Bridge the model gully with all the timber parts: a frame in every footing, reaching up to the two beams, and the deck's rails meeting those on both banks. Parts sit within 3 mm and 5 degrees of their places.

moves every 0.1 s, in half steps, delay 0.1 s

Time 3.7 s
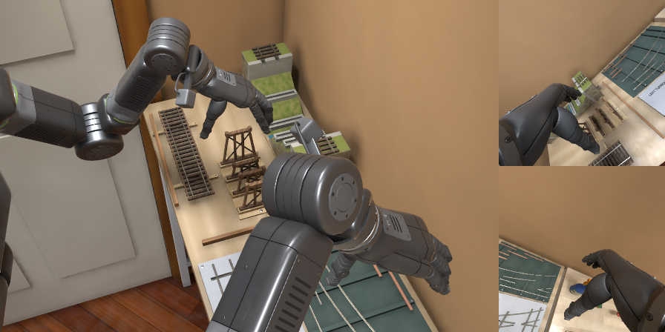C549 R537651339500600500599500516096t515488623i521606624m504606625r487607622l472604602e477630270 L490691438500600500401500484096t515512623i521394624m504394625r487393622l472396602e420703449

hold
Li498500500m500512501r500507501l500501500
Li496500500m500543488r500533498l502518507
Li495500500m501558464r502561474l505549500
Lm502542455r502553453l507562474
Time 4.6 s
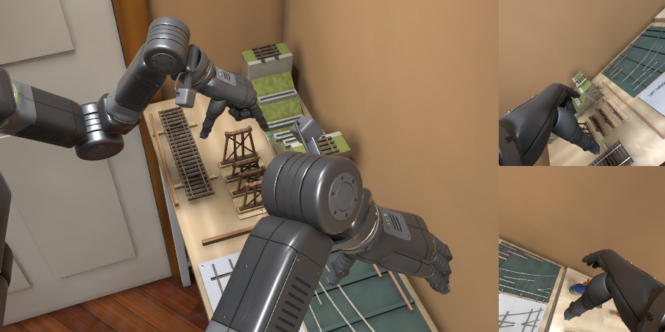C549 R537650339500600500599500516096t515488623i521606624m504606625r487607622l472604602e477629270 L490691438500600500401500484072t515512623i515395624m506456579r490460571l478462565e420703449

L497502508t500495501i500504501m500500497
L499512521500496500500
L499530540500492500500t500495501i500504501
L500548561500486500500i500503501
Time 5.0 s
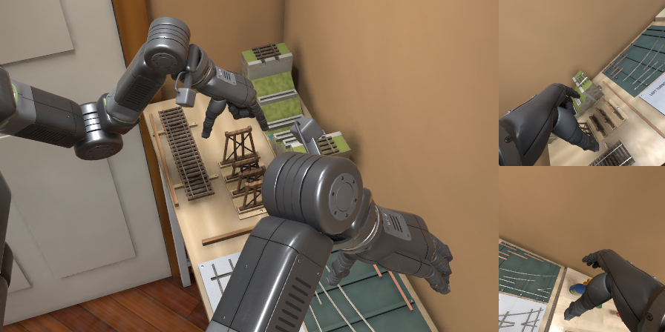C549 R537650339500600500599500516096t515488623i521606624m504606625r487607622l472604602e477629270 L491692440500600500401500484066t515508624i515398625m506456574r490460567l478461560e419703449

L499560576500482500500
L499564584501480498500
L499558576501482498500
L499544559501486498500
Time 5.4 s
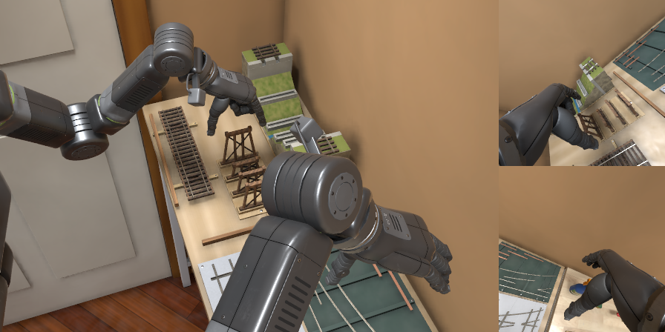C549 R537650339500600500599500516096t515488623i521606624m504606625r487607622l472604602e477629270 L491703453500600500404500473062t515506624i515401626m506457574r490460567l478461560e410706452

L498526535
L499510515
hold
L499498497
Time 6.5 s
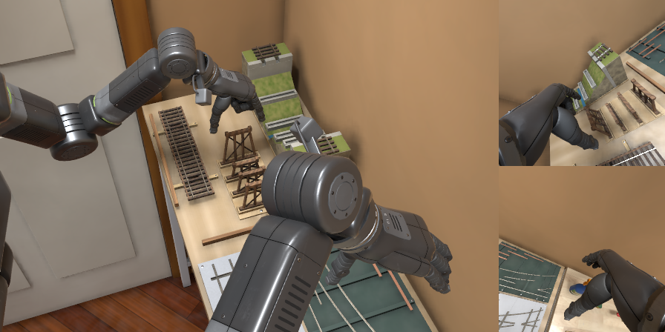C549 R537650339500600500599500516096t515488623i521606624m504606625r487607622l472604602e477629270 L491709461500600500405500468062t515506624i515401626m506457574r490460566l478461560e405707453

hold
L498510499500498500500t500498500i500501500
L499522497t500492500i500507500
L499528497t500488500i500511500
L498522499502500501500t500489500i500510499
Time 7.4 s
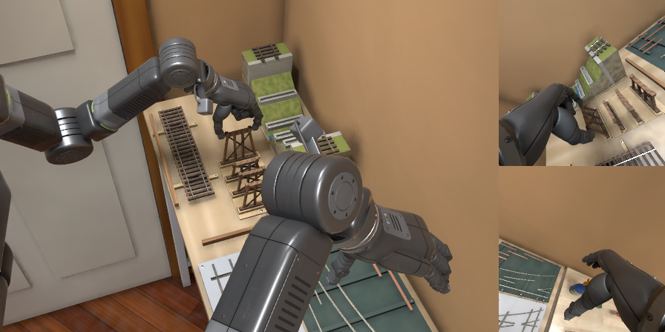C549 R537650339500600500599500516096t515488623i521606624m504606625r487607622l472604602e477629270 L491714461500600501406500467036t515489625i515418626m506457574r490460566l478461560e403709451

Lt500491499i500510499m500500497r500500497l501499497
Lm500500497r500500497
Lt501488499i501511499m500500497r500500497l501500497
Lm500500497r500500497
Lm500500497r500500497l500500498
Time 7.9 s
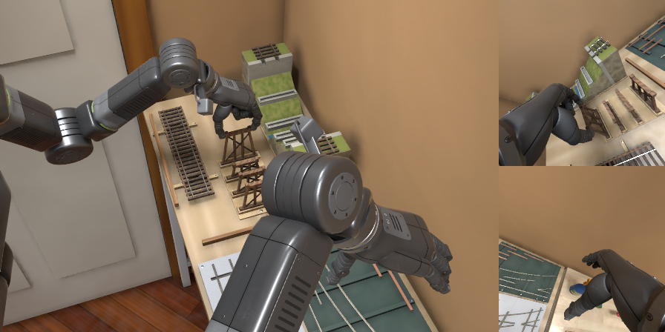C549 R537650339500600500599500516096t515488623i521606624m504606625r487607622l472604602e477629270 L491715461500600501406500467035t515488624i515420626m506456571r490460563l479460556e403709451

L498490499t501483498i501516498m500500497r500500497l500500498
L498478499t501482497i501517497m500500497r500500497l500500498
L502458507t501481497i502518497m500500497r500499497l500499498
L508442520m500500497l500499498
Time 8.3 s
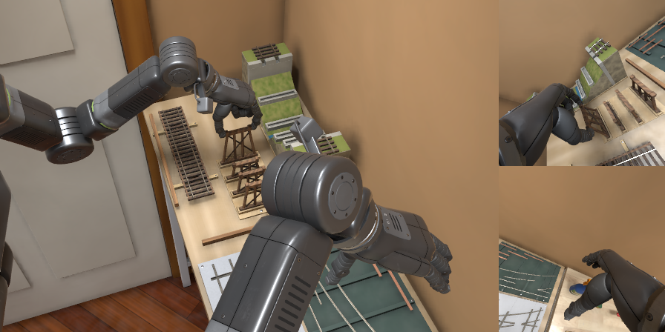C549 R537650339500600500599500516096t515488623i521606624m504606625r487607622l472604602e477629270 L491713461500600501406500467034t515487624i515420625m506456567r491460559l479460554e403709452

L518434540501500498500
L533440558501500496500i501518497m500499498r499499499l500499499
L549450568502500494500
L558460566
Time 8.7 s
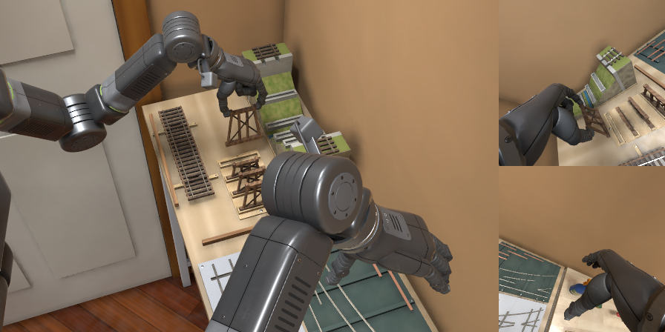C549 R537650339500600500599500516096t515488623i521606624m504606625r487607622l472604602e477629270 L494702468501600501406501467034t515487624i516420625m506456564r490459557l479459552e410703456

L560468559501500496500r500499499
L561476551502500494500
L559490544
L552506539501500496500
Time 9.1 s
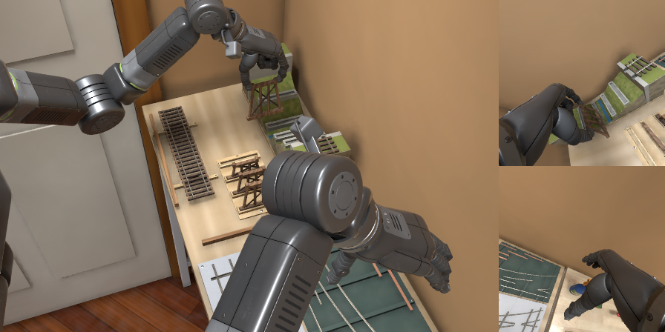C549 R537650339500600500599500516096t515488623i521606624m504606625r487607622l472604602e477629270 L506696480503600501406504467035t515487624i515420625m506455563r490458556l478458551e420695460

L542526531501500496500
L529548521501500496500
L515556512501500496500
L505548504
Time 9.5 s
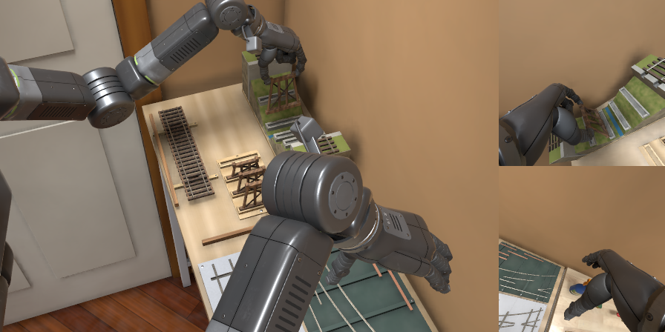C549 R537650339500600500599500516096t515488623i521606624m504606625r487607622l472604602e477629270 L515701487505600502406506467035t515487624i515420625m506455563r490458556l478458551e424692460

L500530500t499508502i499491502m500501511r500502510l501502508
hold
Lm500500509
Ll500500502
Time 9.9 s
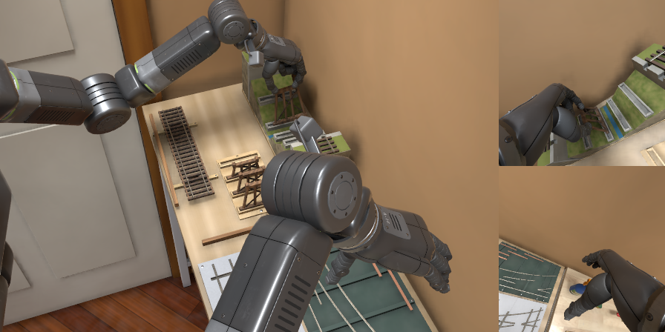C549 R537650339500600500599500516096t515488623i521606624m504606625r487607622l472604602e477629270 L516708488506600502406506467022t515479624i515427625m506457571r490460564l479461557e422694459

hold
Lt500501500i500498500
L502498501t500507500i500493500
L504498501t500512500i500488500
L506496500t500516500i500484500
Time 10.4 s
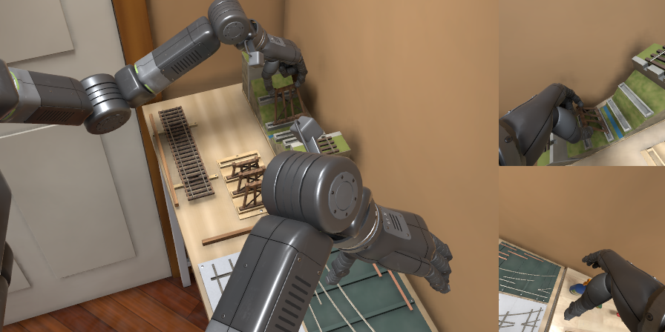C549 R537650339500600500599500516096t515488623i521606624m504606625r487607622l472604602e477629270 L516708488506600502406507467031t515485625i515421626m506456574r490460566l479461559e422694459

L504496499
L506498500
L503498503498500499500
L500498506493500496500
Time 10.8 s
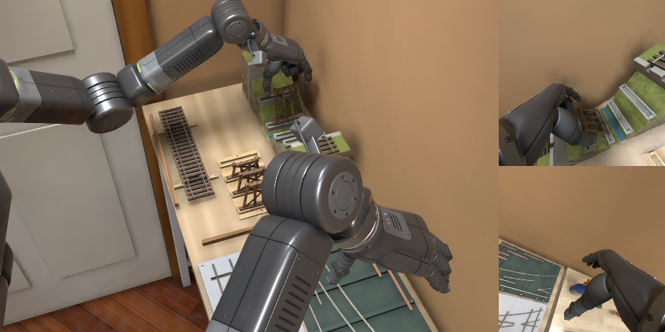C549 R537650339500600500599500516096t515488623i521606624m504606625r487607622l472604602e477629270 L518708488506600502406507467054t515500625i515406626m506456574r490460566l479461559e424693459

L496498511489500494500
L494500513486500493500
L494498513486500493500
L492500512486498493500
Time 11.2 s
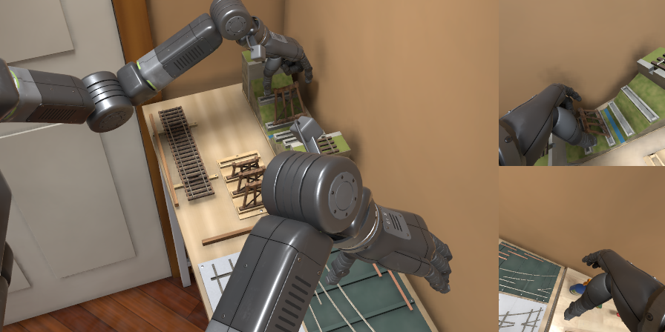C549 R537650339500600500599500516096t515488623i521606624m504606625r487607622l472604602e477629270 L518708490509599496406507467055t515501625i515406626m506456574r490460566l479461559e423693460

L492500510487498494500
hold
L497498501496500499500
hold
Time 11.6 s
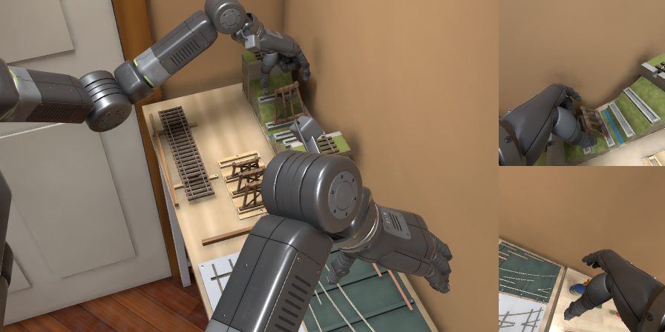C549 R537650339500600500599500516096t515488623i521606624m504606625r487607622l472604602e477629270 L517709492513598488407508465055t515501625i515406626m506456574r490460566l479461559e422693460

hold
L499502497t501501500
L497506497t501496500i500506500
L497510497t500490500i500511500
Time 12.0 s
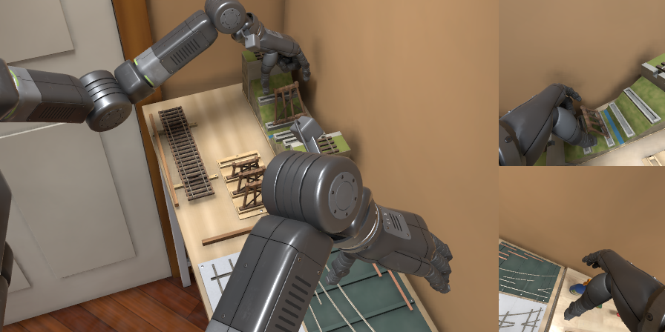C549 R537650339500600500599500516096t515488623i521606624m504606625r487607622l472604602e477629270 L517709492513598487407508465055t515501625i515406626m506456574r490460566l479461559e423693460

L496508499499500497500i500511500
L498504499t500491500i500511500
Lt500491500i500504500
Lt500492500i500505500
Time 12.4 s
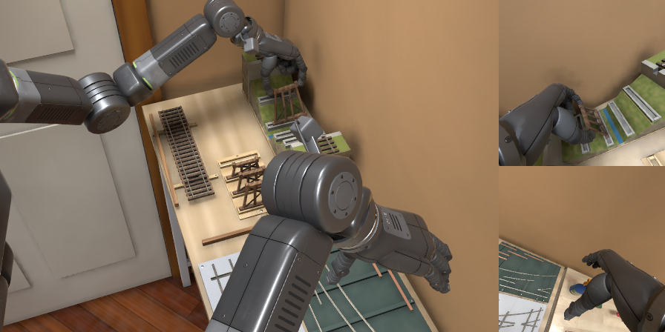C549 R537650339500600500599500516096t515488623i521606624m504606625r487607622l472604602e477629270 L517711492514598487407509465037t515490625i515419626m506456574r490460566l479461559e422694460

L499496497t500501500m500500499
Lt500498499i500510499m500500497r500500498l500500498
Lt501493499i501512498r500500497
Lt501490499i501509499m500500497r500500497l501500497
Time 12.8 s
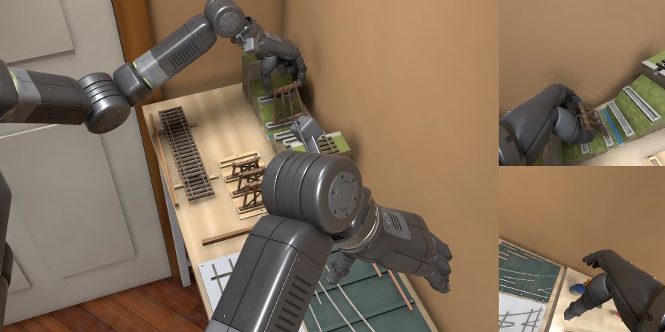C549 R537650339500600500599500516096t515488623i521606624m504606625r487607622l472604602e477629270 L517711492514598487407509465037t515491625i515422625m506456572r490460565l479461558e422694460

Lt501486499i501510499m500500497r500500497
Lm500500497r500500497l501499498
L499496496502502501500i501511499m500500497r500500497l500500498
L500496494506502502500t500488499m500500497r500500497l500500498
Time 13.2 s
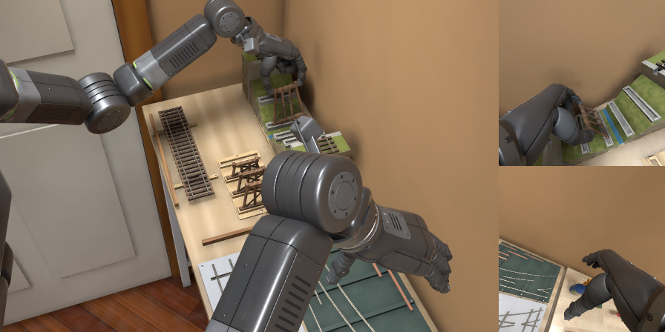C549 R537650339500600500599500516096t515488623i521606624m504606625r487607622l472604602e477629270 L517711492514598487407509465036t515490624i515422625m506456569r490460561l479460555e422694460

L502494488511500506500
L503492484514500507500m500500497r500499497l500499498
L502492482516500508500
L500494483514502507500
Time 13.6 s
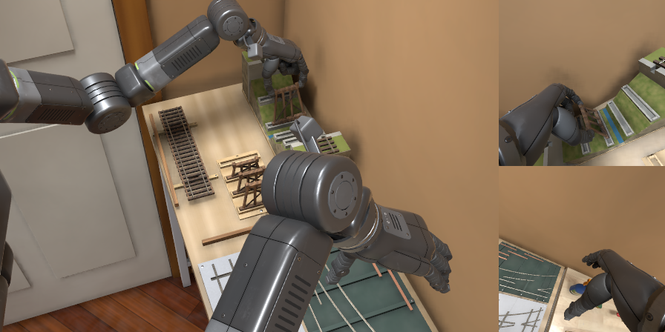C549 R537650339500600500599500516096t515488623i521606624m504606625r487607622l472604602e477629270 L517711490510599494406508467036t515489624i515421626m506456565r490460558l479460553e422694459

L497496484513500506500m500499498r500499499l500499498
L496496486511500506500
L495496490507500504500
L496498494i501512498r499499499
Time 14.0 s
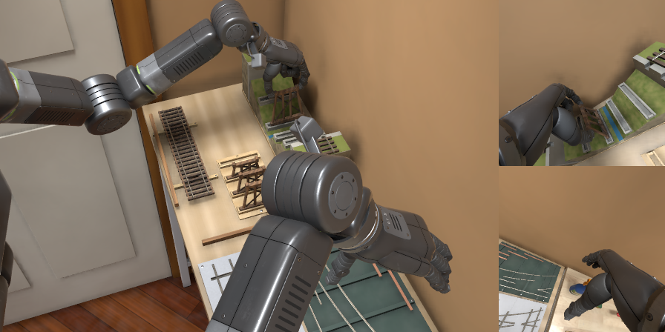C549 R537650339500600500599500516096t515488623i521606624m504606625r487607622l472604602e477629270 L517710488506600502406506467036t515489624i515421626m506455563r490459557l478458551e423694459

hold
hold
L494500498
L492502497
L496502499499500504500
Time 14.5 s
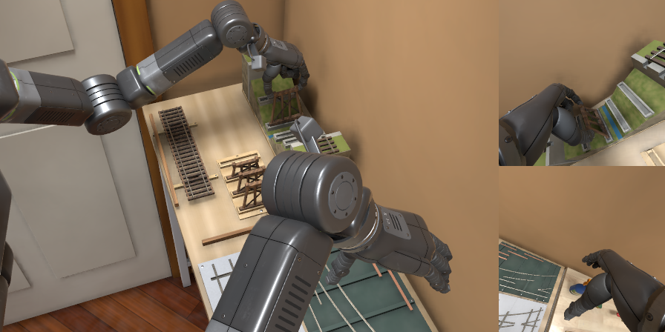C549 R537650339500600500599500516096t515488623i521606624m504606625r487607622l472604602e477629270 L517710488505600502406506468036t515490624i515422625m506455563r490458556l478458551e423694459

L504502501497500508500
L508502503497500509500
L506504500497500508500
L504502499498500506500
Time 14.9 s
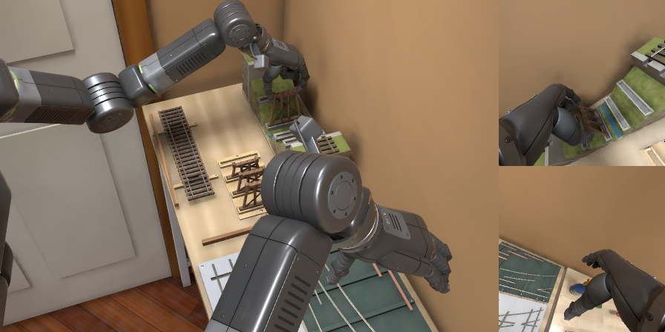C549 R537650339500600500599500516096t515488623i521606624m504606625r487607622l472604602e477629270 L517712488502600500405502467036t515490624i515422625m506455563r490458556l478458551e424693459

L503502499
hold
L501498498
hold
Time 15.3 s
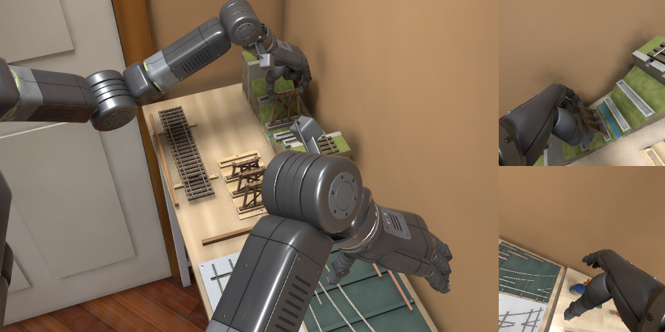C549 R537650339500600500599500516096t515488623i521606624m504606625r487607622l472604602e477629270 L518712488499600499405499467036t515490624i515422625m506455563r490458556l478458551e426692459

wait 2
Lt500494500i500506500
L498500499t500499500i500499500
Lt500501500
L498498499t500501500i500499500
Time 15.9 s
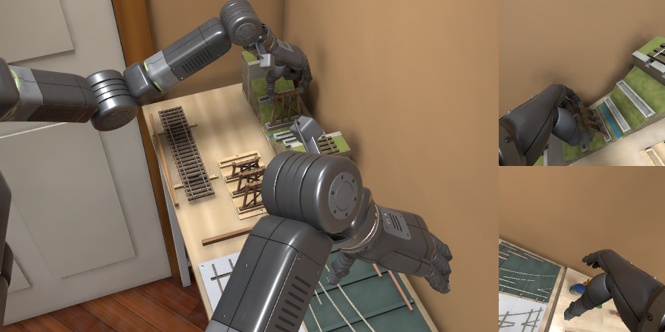C549 R537650339500600500599500516096t515488623i521606624m504606625r487607622l472604602e477629270 L518712488499600500405499467038t515491624i515421625m506455563r490458556l478458551e426691459

L498482499t500502500i500498500
L497462497t500503500i500497500
L496450488t500507500i500490500m500501504r500500503l500501503
L490452473t500512500i500486500m500501506r500501504
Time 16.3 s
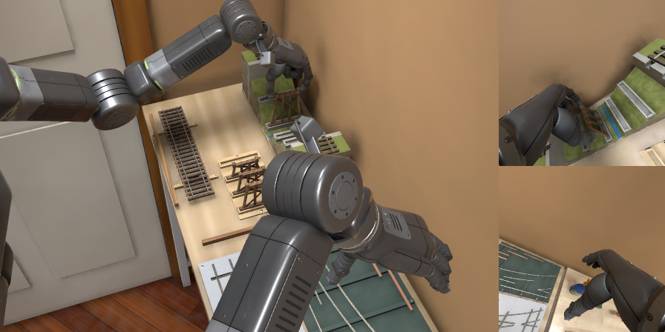C549 R537650339500600500599500516096t515488623i521606624m504606625r487607622l472604602e477629270 L518710488499600499405499467041t515493624i515419625m506455563r490458556l478458551e427691459

L485462452t500512500i500485500m500500506r501503505l501502506
L479472431t500506500m500500506r500501505
L473484412m500500505r500500504l500500503
L470490403r500499503l500500502
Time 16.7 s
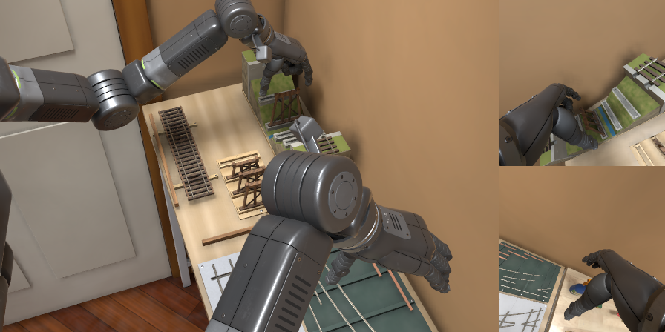C549 R537650339500600500599500516096t515488623i521606624m504606625r487607622l472604602e477629270 L516703480499600500405499467063t514506624i515401625m506456570r490460562l479461556e427692458

L467494393m500500502r500500502l500500502
L466496389500500500500r500500502
L465502386
L466508385
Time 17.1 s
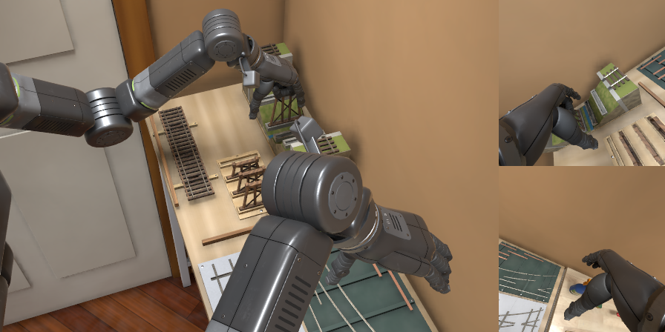C549 R537650339500600500599500516096t515488623i521606624m504606625r487607622l472604602e477629270 L510702461500600500406500467062t514505624i515401625m506456574r490460565l478461559e424698452

L466514389500500500500
L468522396
L472534414
L479542433
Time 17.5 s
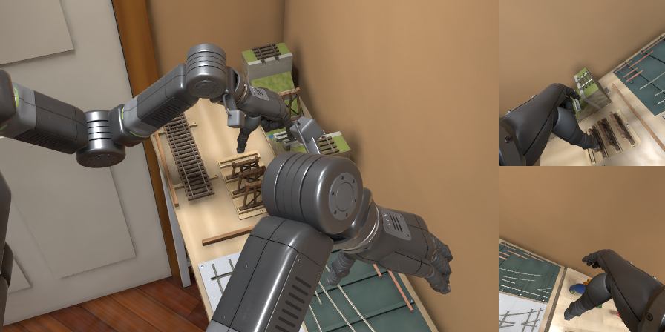C549 R537650339500600500599500516096t515488623i521606624m504606625r487607622l472604602e477629270 L504704440500600500406500467062t514505624i515401625m506456574r490460566l478460559e422705444

L486544459
L491540478
L494526492
hold
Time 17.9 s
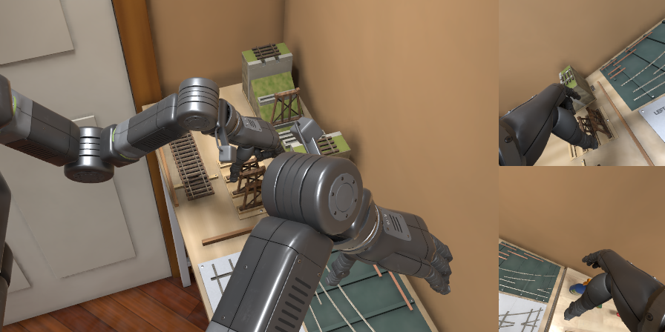C549 R537650339500600500599500516096t515488623i521606624m504606625r487607622l472604602e477629270 L501713430500600500406500467062t514505624i515401625m506456574r490460566l478460559e417710439

hold
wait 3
L499498502
hold
hold
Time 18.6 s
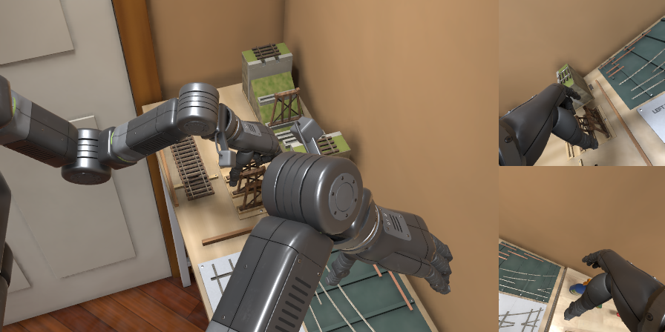C549 R537650339500600500599500516096t515488623i521606624m504606625r487607622l472604602e477629270 L501714430500600500406500467062t514505624i515401625m506456574r490460566l478460559e416710438

hold
L497510501501500498500t500498500i500503500
L498520499t500492500i500509500
L498526499t500489500i500512500
L498520499t500489500i500511500
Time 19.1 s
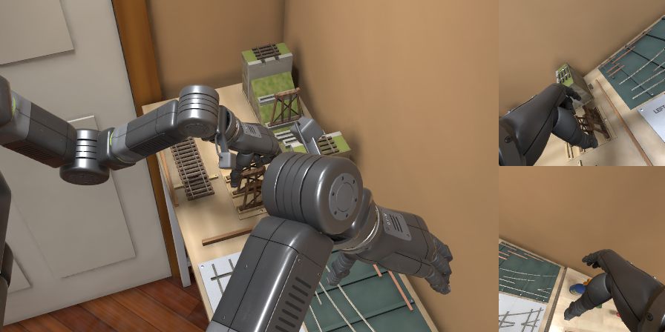C549 R537650339500600500599500516096t515488623i521606624m504606625r487607622l472604602e477629270 L502716430500600500406500467057t515502625i515405626m506456574r490460566l478460559e415711438

L498512499t500489500i500511500
L498504499t500489500i500510500
Lt500491500i500505500
Lt500501500i500502500
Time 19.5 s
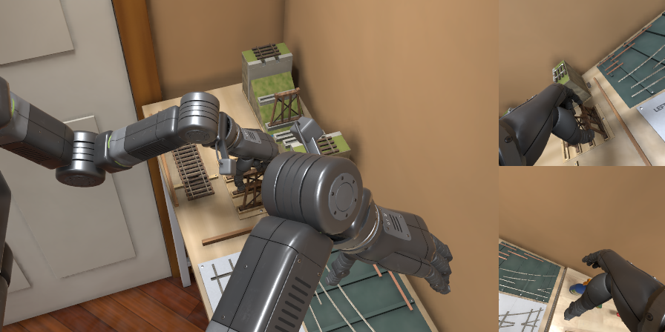C549 R537650339500600500599500516096t515488623i521606624m504606625r487607622l472604602e477629270 L502719430500600500406500467037t515489625i515419626m506456574r490460566l478460559e413712438

Lt501497499i501507499m500500499r500500499l501500499
Lt501492499i501511499m500500497r500500497l501500497
Lt501490499
Lt500487499i501511499m500500497r500500497l501500497
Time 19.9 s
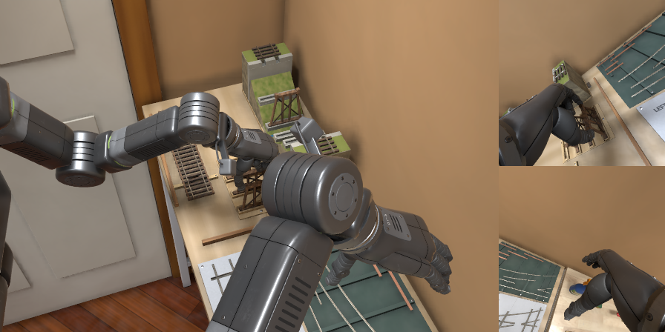C549 R537650339500600500599500516096t515488623i521606624m504606625r487607622l472604602e477629270 L502719430500600500406500467036t515489624i515421625m506456572r490460564l479460557e413712438

Lm500500497r500500497
L497490501t501483498i502517497m500500497l500500498
L497476501t501482498i501518497m500500497r500500497l500500498
L499448504t501481498m500500497l500500498
L499420508501500498500i502518497m500500497r500499497l500499498
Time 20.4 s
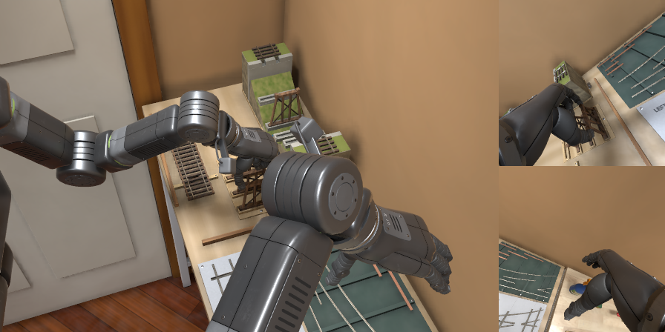C549 R537650339500600500599500516096t515488623i521606624m504606625r487607622l472604602e477629270 L502718430500600500406501467035t515489624i515421625m506456568r490460560l479460554e414711438

L499406521m500500497l500499498
L500414538501500498500
L504434563501500498500m500499498r500499499l500499499
L511456586501500498500
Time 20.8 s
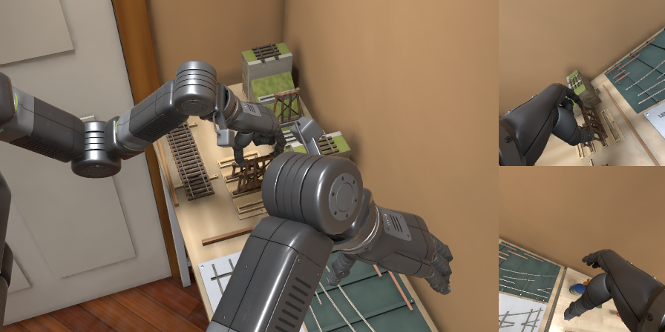C549 R537650339500600500599500516096t515488623i521606624m504606625r487607622l472604602e477629270 L502702434502600501406502467035t515489624i515421625m506456564r490459557l479459552e422706441

L522472603501500496500
L536480610r499499499
L548484605501500496500
L556488595501500496500
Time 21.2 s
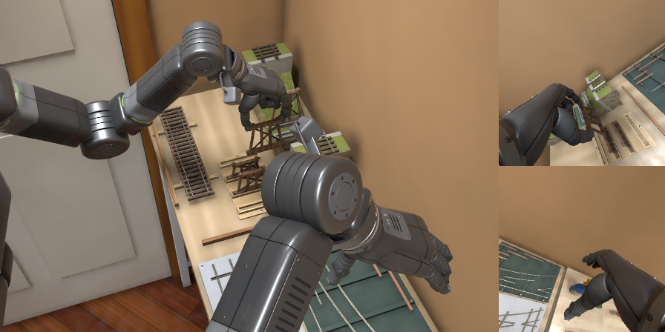C549 R537650339500600500599500516096t515488623i521606624m504606625r487607622l472604602e477629270 L506696452503600501406503467035t515488624i515421625m506455563r490458557l478459551e424701449

L556496583502500494500
L550512570
L539532558
L528552541501500496500
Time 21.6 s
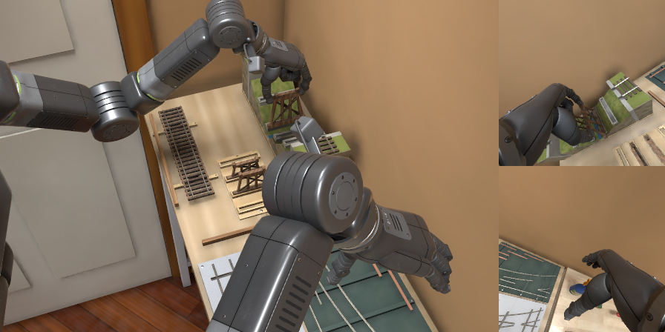C549 R537650339500600500599500516096t515488623i521606624m504606625r487607622l472604602e477629270 L517696469505600502406505468035t515488624i515421625m506455563r490458556l478458551e428694454

L517560525
L507554511
L501536503
hold
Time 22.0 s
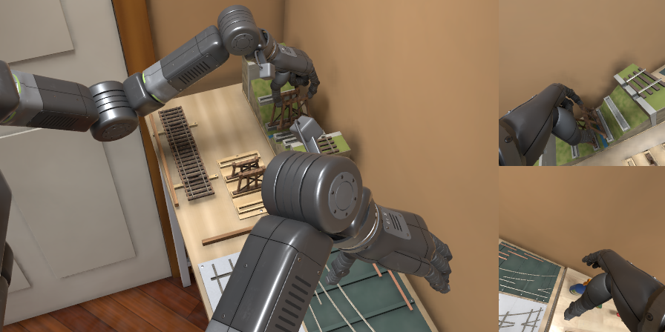C549 R537650339500600500599500516096t515488623i521606624m504606625r487607622l472604602e477629270 L521706475506600502406507468035t515488624i515421625m506455563r490458556l478458551e427695454

hold
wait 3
L497498497
Lt502481498r500499499
hold
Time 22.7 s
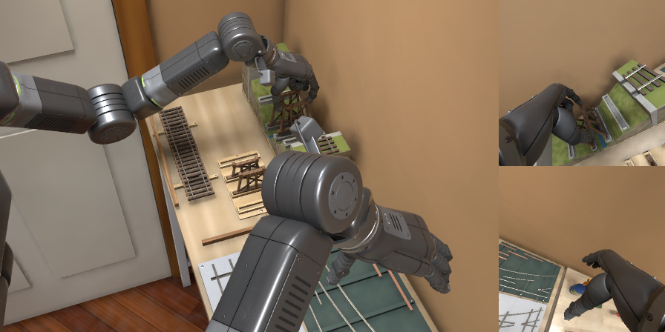C549 R537650339500600500599500516096t515488623i521606624m504606625r487607622l472604602e477629270 L521708475507600502406507468035t515488624i515421625m506455563r490458556l478458551e426696454

L499498497
hold
hold
L498500499501498498500
L498506499
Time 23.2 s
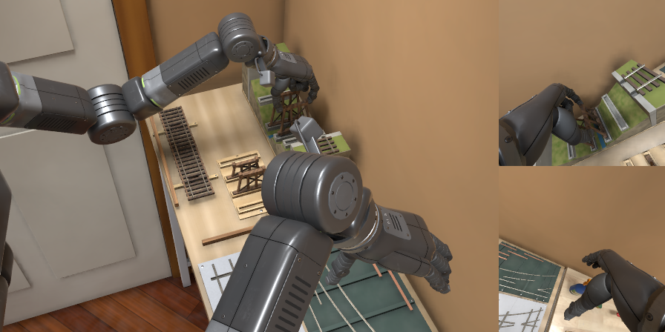C549 R537650339500600500599500516096t515488623i521606624m504606625r487607622l472604602e477629270 L521708475507600502406507468035t515488624i515421625m506455563r490457556l478458551e426696454

L498508499
L498506499
L498502499
hold
